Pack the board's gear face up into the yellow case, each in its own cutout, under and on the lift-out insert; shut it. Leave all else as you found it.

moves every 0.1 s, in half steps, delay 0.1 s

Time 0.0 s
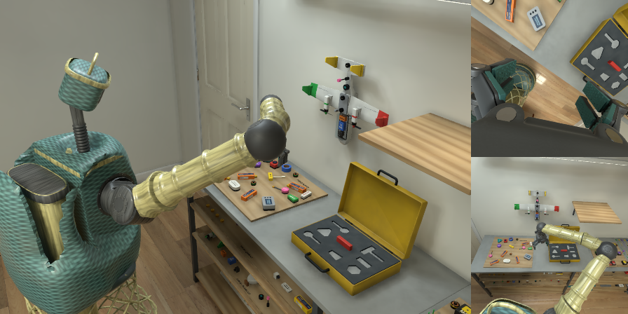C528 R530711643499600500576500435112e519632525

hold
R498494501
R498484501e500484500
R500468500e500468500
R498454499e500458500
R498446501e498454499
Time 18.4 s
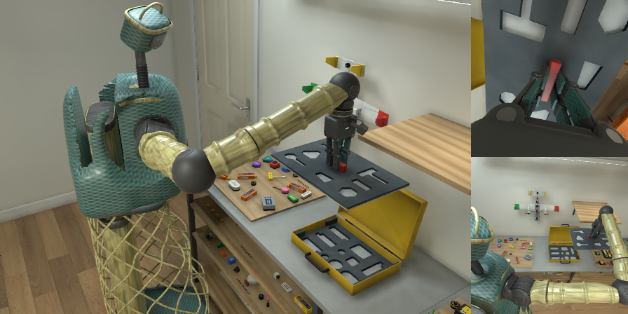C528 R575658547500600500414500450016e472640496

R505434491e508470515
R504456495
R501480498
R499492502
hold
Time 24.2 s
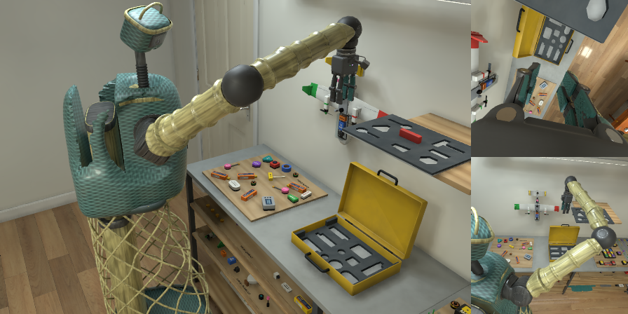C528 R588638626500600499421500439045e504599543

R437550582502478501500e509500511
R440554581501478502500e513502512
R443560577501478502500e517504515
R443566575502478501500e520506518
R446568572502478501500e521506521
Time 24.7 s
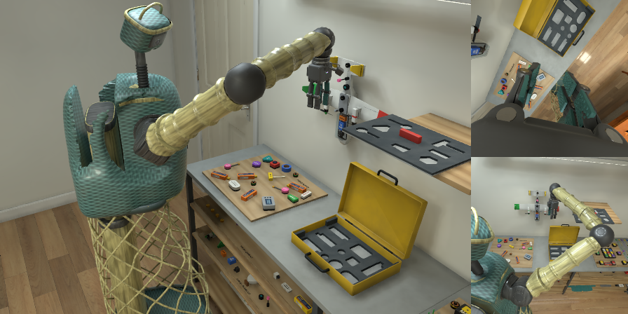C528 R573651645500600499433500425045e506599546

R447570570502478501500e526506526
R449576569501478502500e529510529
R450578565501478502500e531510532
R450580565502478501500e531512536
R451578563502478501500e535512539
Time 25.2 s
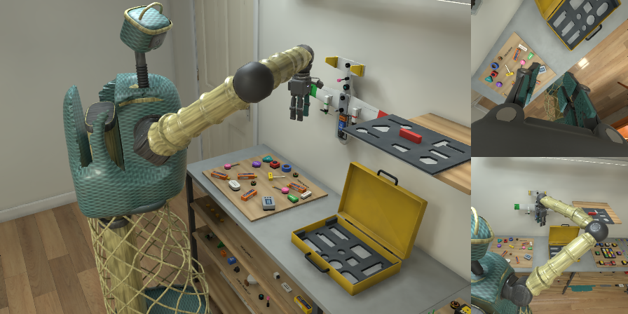C528 R559671663500600499450499414045e513600554

R451578563500478500500e537512546
R452578565500478500500e538512550
R450580565502478501500e538516557
R451578563502480501500e537516558
R451576563502480501500e538516565
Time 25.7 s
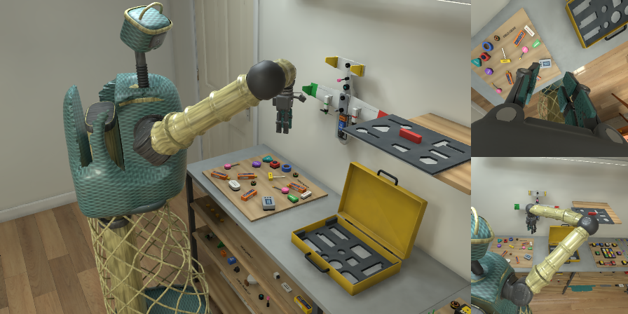C528 R546692680500600499468499405045e522603567

R450576565502478501500e538518571
R449574569502478501500e536520577
R447574570500478500500e535520583
R447570570500478500500e533522588
R444566572502478501500e529520589
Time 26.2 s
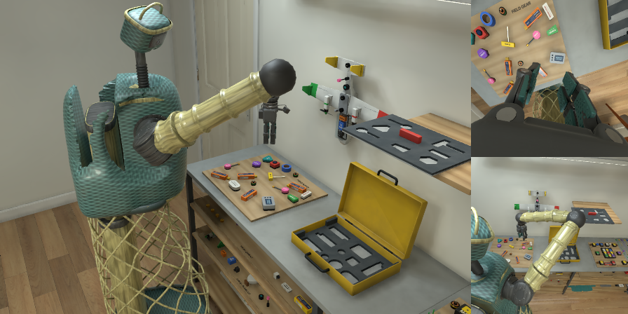C528 R532712698500600499488499401045e532607588

R444562573502480501500e525524594
R444560573502480501500e522528598
R441556577502478501500e517528601
R440552579501478498500e512528603
R440548581501478498500e507530606
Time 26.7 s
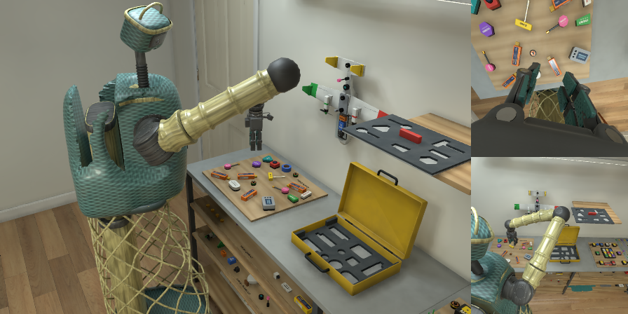C528 R517729717500600499508500400045e539614614

R440544581502480501500e502530602
R441542575502482501500e498530595
R447538568502484501500e494530588
R453532562502490501500e490524578
R460526553e487516567
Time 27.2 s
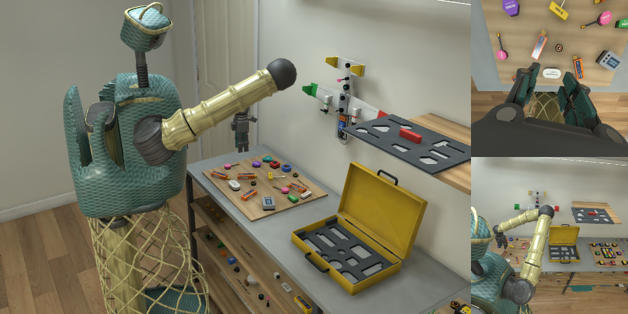C528 R501742738500600499525499403045e539622642

R467522543e489516553
R474518532500500500500e492516541
R483512522
R490506514
R494504507
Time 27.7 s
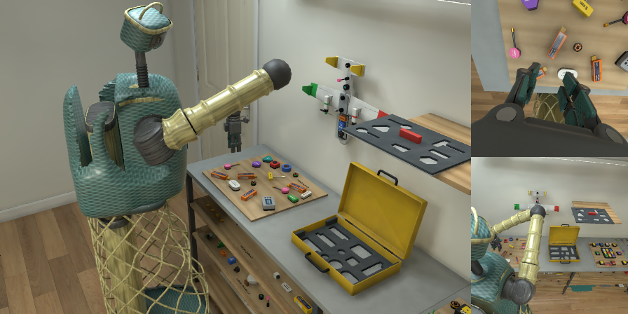C528 R493747749500600499527499404045e536626656

hold
hold
hold
hold
hold
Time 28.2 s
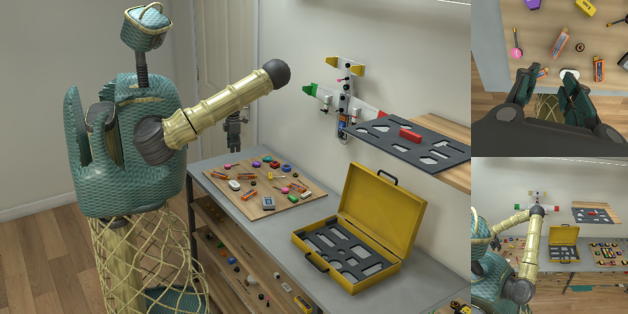C528 R493748749500600500527500404045e536626657

R502500499
R503500497
hold
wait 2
R510508501
R522516502
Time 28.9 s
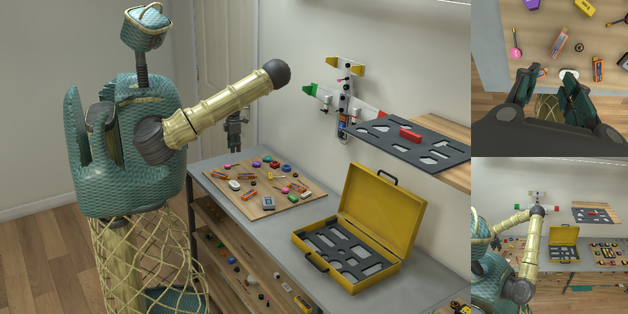C528 R493748749500600500527500404045e536626657

R537530502500506500500e512524495
R548544501500512500500e516534496
R548556501500516500500e514538502
R539560503501520498500e510534507
R526564503501520498500
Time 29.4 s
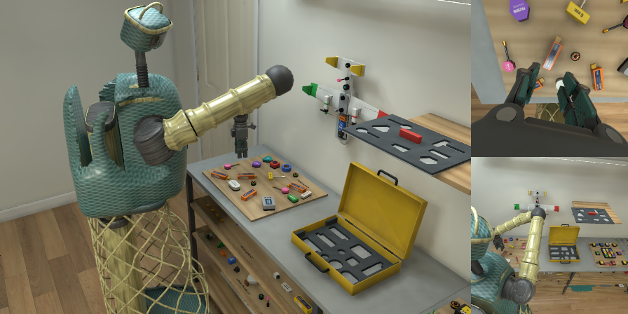C528 R504759750500600499518500402045e540635657

R516564501500518500500
R508556500502514501500
R504540499502508499500e504526509
R500520500501504498500e503516503
R498506499e499504504
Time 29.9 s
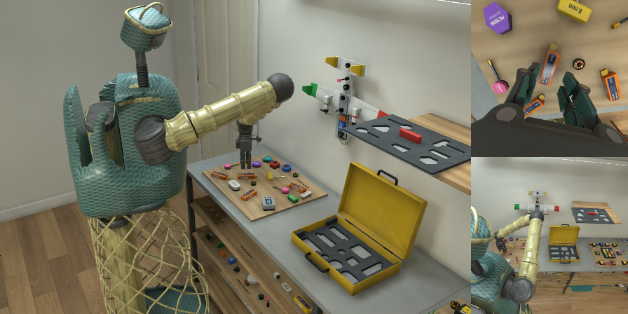C528 R507773750500600500505500400045e540642660

Re497494503
hold
R500502500
R501520502
R501540502
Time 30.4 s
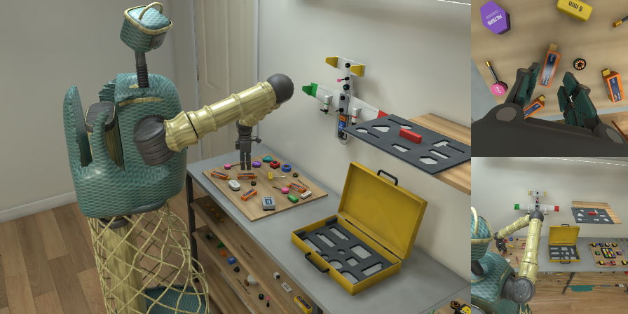C528 R507774750500600500505500400045e540642661

R499550502e505538512
R499548502e506538510
R500538500
R500524500
R498512499
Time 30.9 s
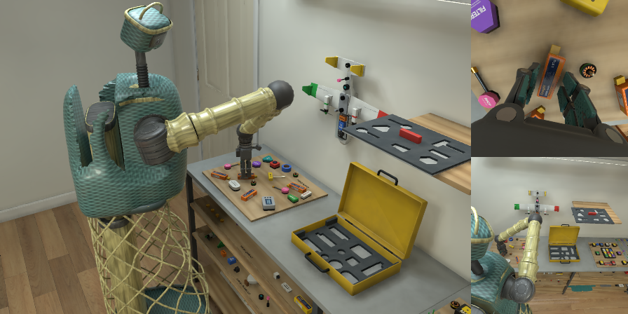C528 R508785750500600500504500400045e541650664

hold
hold
hold
R500500500500500500460
R500500500500500500460
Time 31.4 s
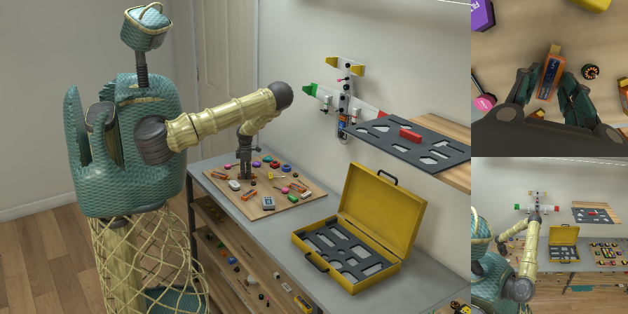C528 R507787750500600500505500400045e541651665

R500500500500500500460
R500500500500500500490
R500488500500500500490
R501466498500500500490
R509450490500502500500e504466472
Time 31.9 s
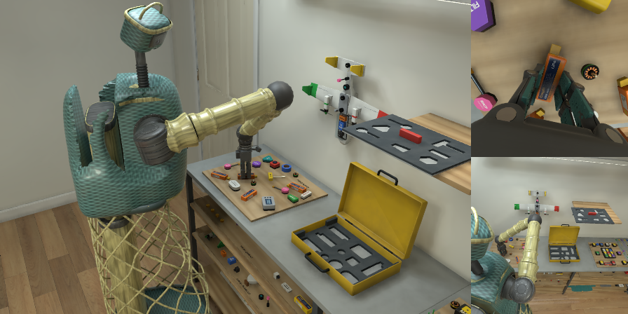C528 R508785750500600500505500400030e540648664

R519446476500506500500e510468457
R534452460500510500500
R544462446499516502500
R556472433499520502500e518472422
R564480422500522500500e518476414
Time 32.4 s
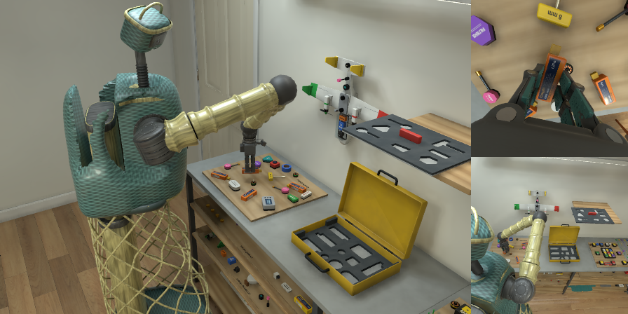C528 R514773742500600500497500400030e543640653

R572488414500524500500e517482411
R573494412498524499500e514484413
R572498414498524499500e512488414
R572500414500524500500e508490415
R573500412500524500500e505494416
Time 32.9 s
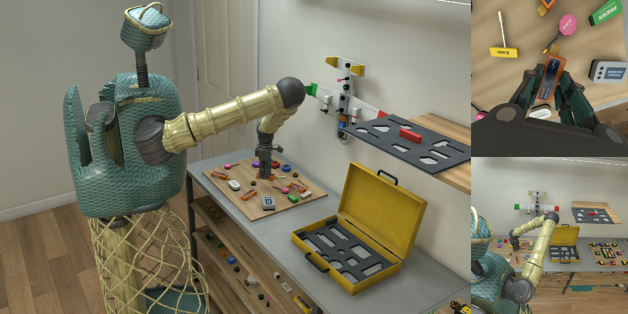C528 R533770720500600500475500403030e547636629

R573498412500522500500e503496418
R573498412498522499500e501496417
R571498412498524499500e498500420
R570500414498524499500e495500422
R572500416500524500500e494502426
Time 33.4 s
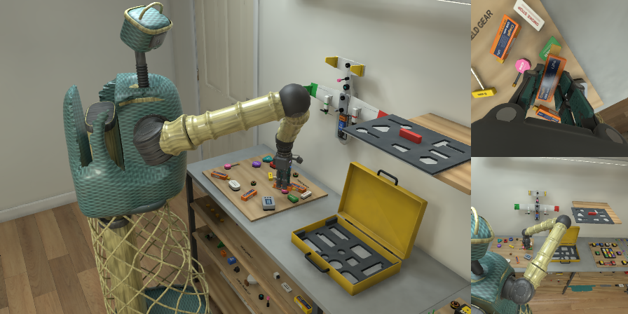C528 R553771696500600500455500411030e548635605

R572498414500524500500e492502427
R572498414499524498500e490504426
R570500414499524498500
R572498414500524500500
R572498414500524500500e487510436
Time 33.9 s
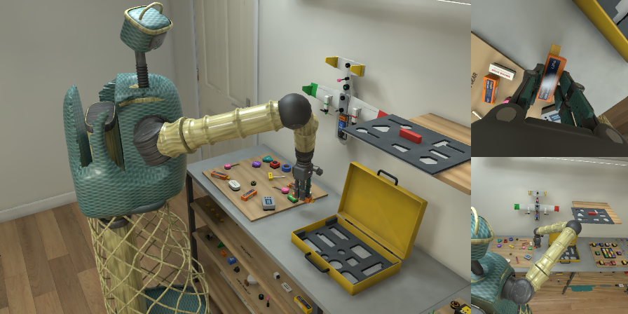C528 R572771673500600500436500423030e545636585

R572498414498524499500e488514440
R570500416498522499500e488514447
R566502421498522499500e490514456
R558506429501520498500
R550506439501516498500
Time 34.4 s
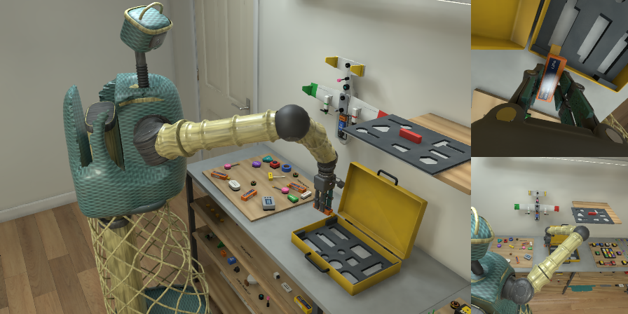C528 R591771650499600500421499439030e542640569

R544508448498514499500
R535510458498512499500e497514482
R528512466e499520483
R520514474500504500500
R513518483
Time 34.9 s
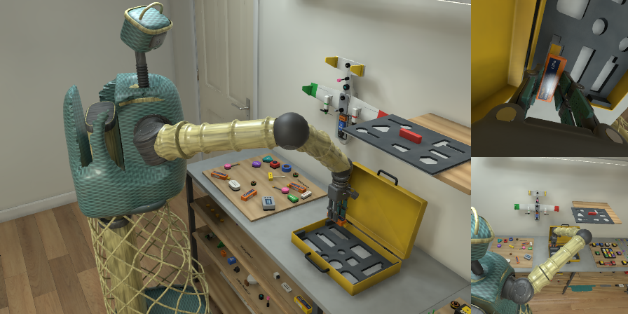C528 R603774637500600500414500449030e541644563

R507524491
R502520499
hold
R499500502
hold
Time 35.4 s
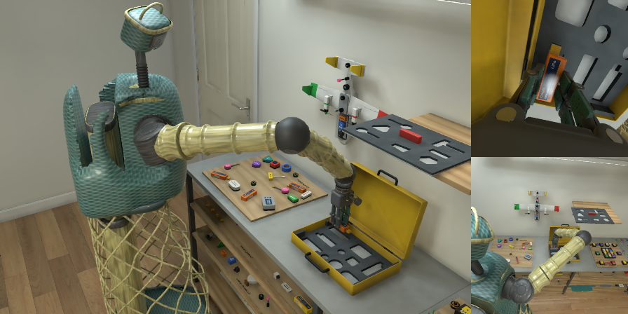C528 R605779634499600500414499450030e542647564

hold
hold
R499506498
R497516497
R497526497
R498528499e505518504
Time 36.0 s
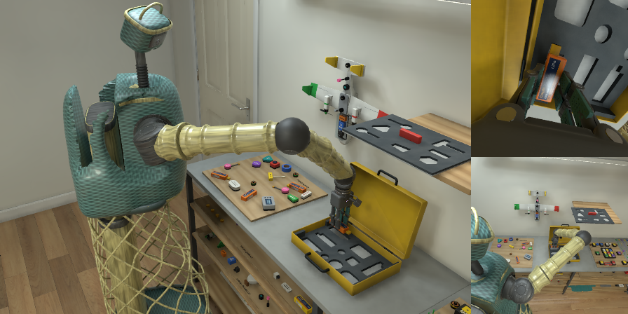C528 R604781634499600500414500450030e542648564

R498528501501498498500e506522502
R498526501
R498518499500500500500
R500514500
R499506502
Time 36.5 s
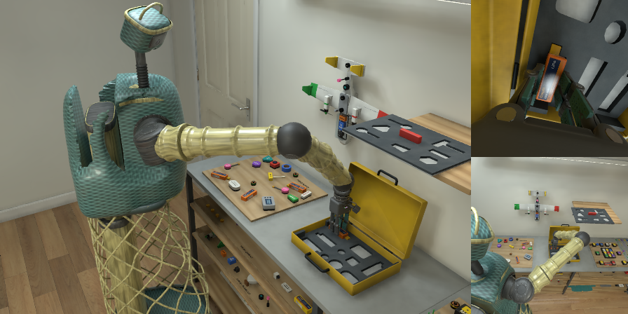C528 R604788634500600500414500449030e544652565

hold
hold
hold
R500500500500500500513
hold
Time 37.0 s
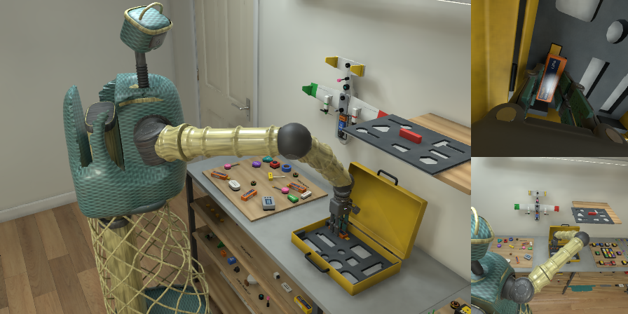C528 R604789634500600500414500449030e544653566

hold
hold
R499496502
R499478502
R497460503
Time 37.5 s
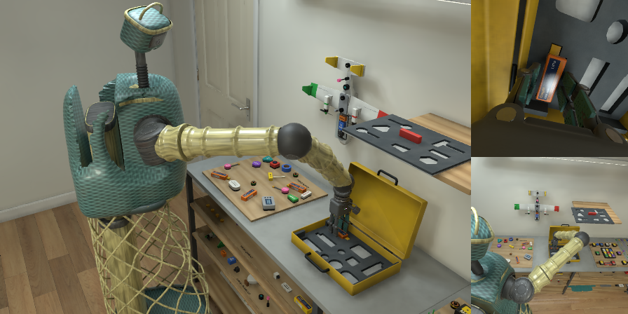C528 R604789634500600500414500449044e544653566

R489450509e489470488
R478448519e488468490
R466454532500498500500e493468502
R454462545500496500500e495464511
R443472561500496500500e501468525
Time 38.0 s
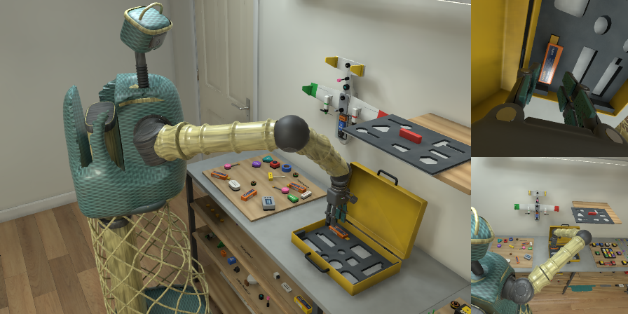C528 R600777638500600500414500449044e541644564

R436480573500496500500e504468537
R431488580499494502500e510476546
R434492585499494502500e512482553
R437498590500494500500e515486565
R442500594500494500500e515490571
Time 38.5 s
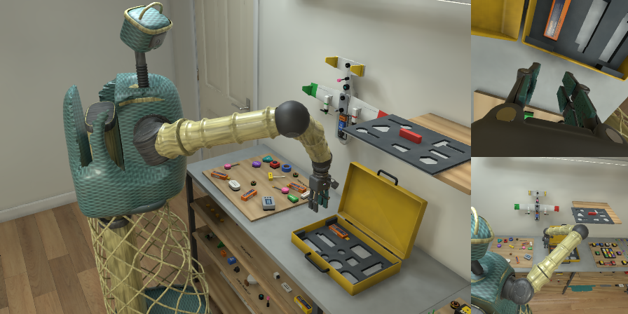C528 R583772657500600500417500445044e543637574

R447500599e516494575
R450500602502496501500e515498579
R455500601502494501500e514500583
R460498603500494500500e511502584
R466498605500494500500e509506586
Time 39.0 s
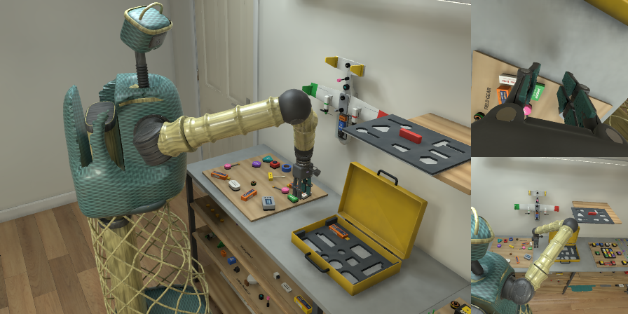C528 R569772683500600500419500441044e547635596

R470500606502494501500e507510585
R474500607502494501500e505512587
R478498608500494500500e503516586
R484500608500496500500e500522587
R488500609502496501500e498526587
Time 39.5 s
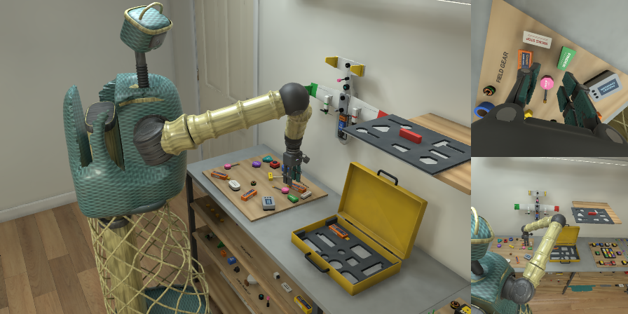C528 R561772711500600499423500437044e549638620

R492500608502494501500e495526584
R494498609501494498500e492530585
R497500607501496498500e491534585
R502500604502496499500e488534580
R504502597502494499500e486536577
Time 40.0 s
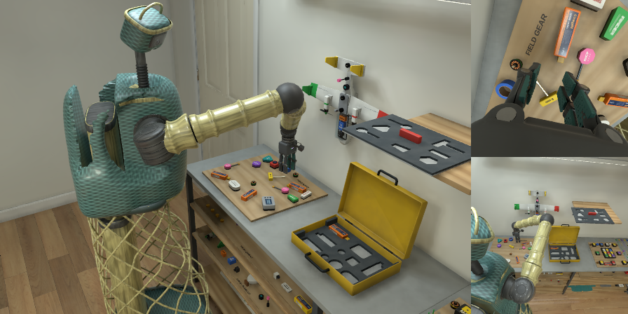C528 R559772741500600499425499433044e547645643

R507502587e485534567
R508502575500496500500e486534558
R507502562e486530550
R505502549
R506502539
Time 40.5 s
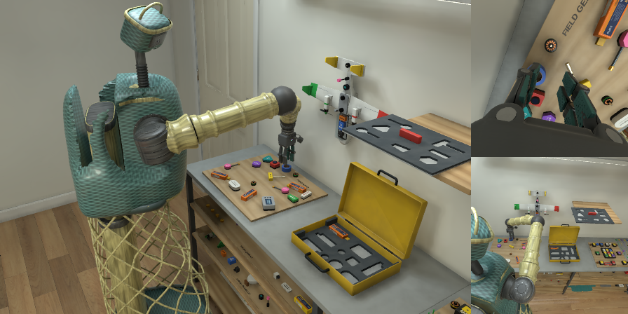C528 R561773765499600499428499430044e542656663

R504502528
R501504517
R502504509
hold
hold
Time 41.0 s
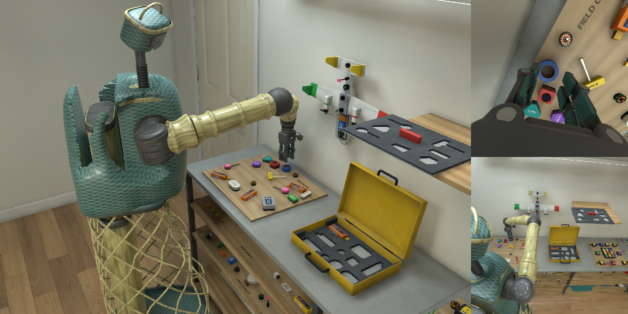C528 R562773770500600499428499431044e541658667

hold
R499520502501498498524
R500542506e500532508
R498554506500500500500
R499550502
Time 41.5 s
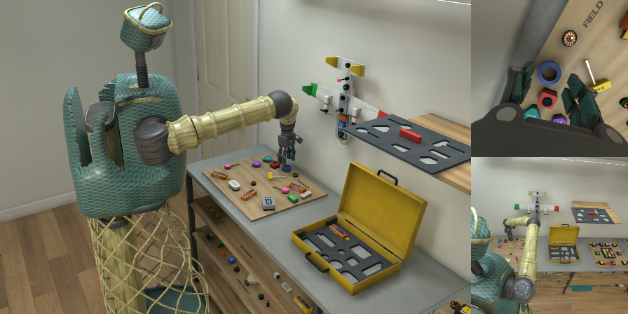C528 R562779771500600500429500430068e541661668

R500538500
R498524499
R500512500
hold
hold
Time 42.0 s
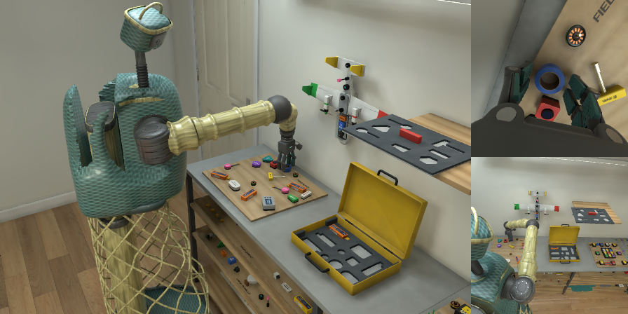C528 R562787771500600500428500430068e540667670

hold
R501500498500500500460
R500500500500500500460
R500500500500500500460
R500500500500500500460
R500500500500500500490
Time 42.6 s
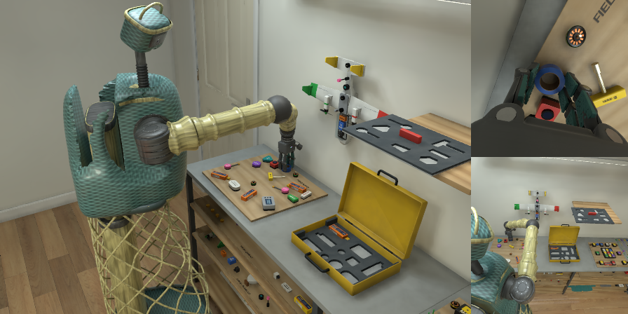C528 R562787771500600500428500430048e540667670

R498500499500500500490
R499488498500500500490
R499468496e504478487
R500454485e509470476
R499456468500498500500
R499460452500494500500
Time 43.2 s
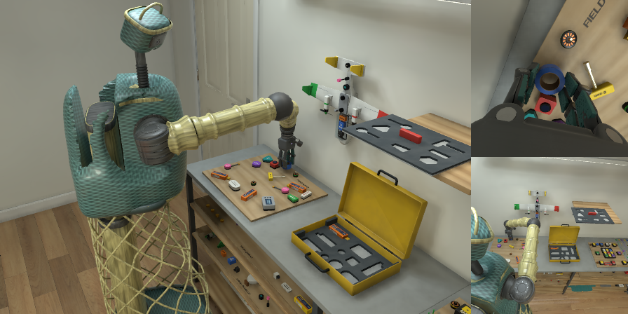C528 R562780769500600500429500430048e541663668

R499468431499488502500e520456435
R499474415499486502500e525462420
R502482399499484502500e523460411
R502488390499482502500e520462406
R503494388498480501500e518472405
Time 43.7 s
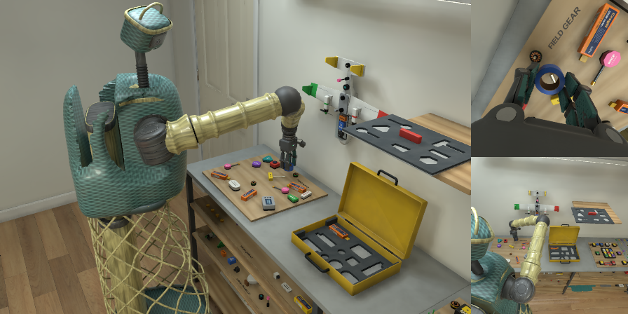C528 R562773747500600501437501422048e546651650

R503498388498480501500e515476404
R505502387498482499500e511476403
R507500388500482500500e508480405
R507500388499482502500e504484404
R507500386498482501500e501486402
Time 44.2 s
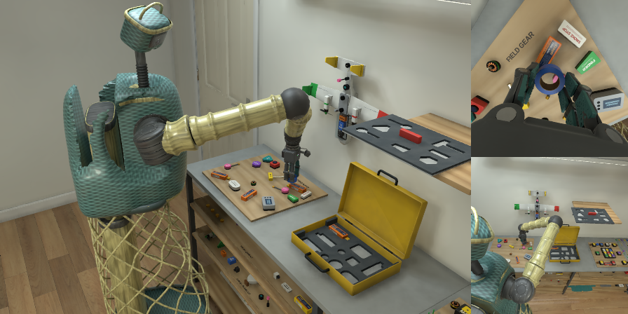C528 R563773717501600501452501412048e550644624

R509500388498480501500e497488401
R511500389498480501500e494490405
R513500389498482499500e490492404
R515500390498482499500e486492403
R515500390499482502500e482494403
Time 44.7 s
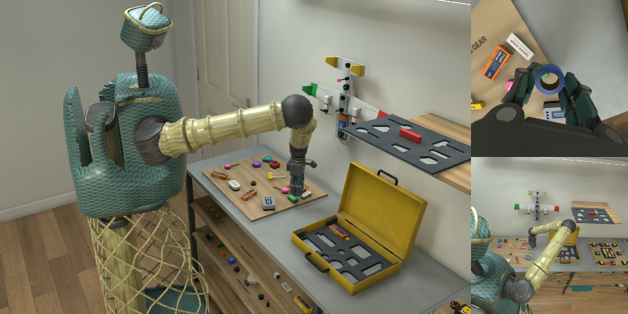C528 R566773686501600500469501405048e549640596

R517500390499482502500e478496402
R518500391498482499500e475498406
R519500389498482499500e470500406
R518500391498482499500e468502408
R520500391498482501500e465504411
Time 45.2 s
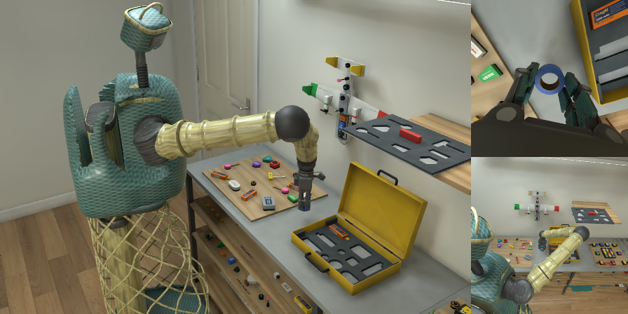C528 R571773657500600501486501401048e542640570

R522498392498482499500e462504414
R525498391500482500500e459508416
R525500391500482500500e458510420
R527500391498482499500e457512425
R528500394498482499500e456514429
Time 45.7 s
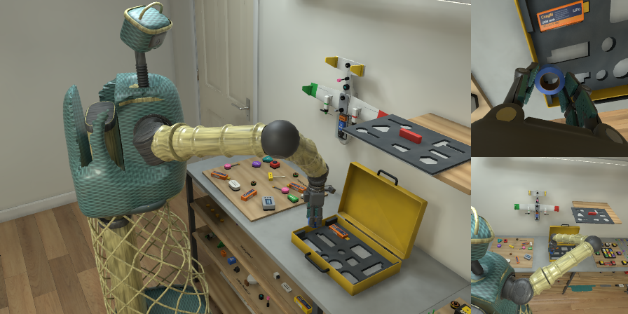C528 R578773624500600501505501400048e529642542

R529498396498482501500e456514434
R531500399498482501500e461516441
R529502406498482499500e464516450
R526506416498484499500e468516458
R525506428498488499500
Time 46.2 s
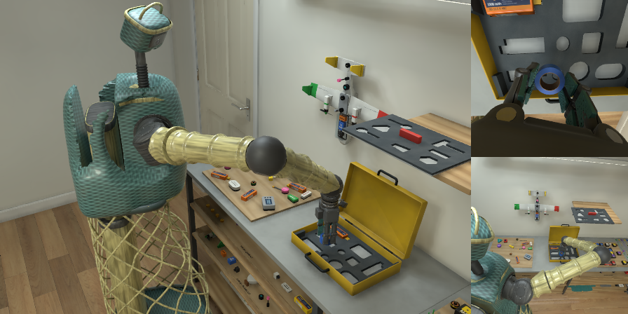C528 R586773600500600500520500402048e520646528

R521508441500492500500
R517512453500494500500
R513514460
R510516474499498498500
R506518485e499514496
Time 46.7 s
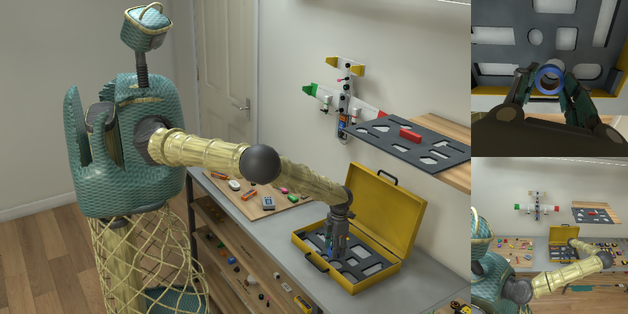C528 R591777585500600501526501403048e515650522

R504514493
R501506498
hold
hold
hold
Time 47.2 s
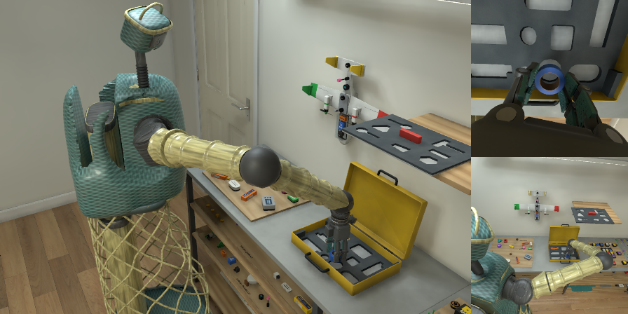C528 R592779584500600500526500404048e515652522

hold
R497498503
hold
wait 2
R502508501
R504520499
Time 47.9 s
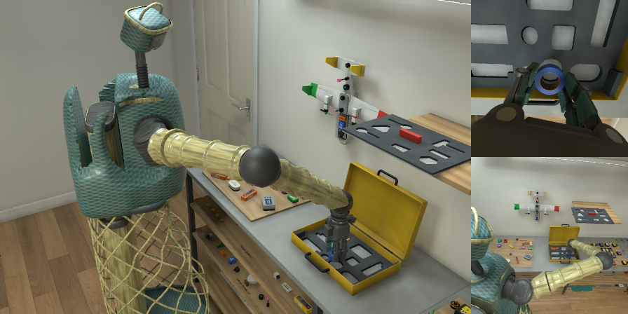C528 R591779584500600500526500404048e515652522

R504526501
R501526502
R498526501
R498524499
R500520500e507514504
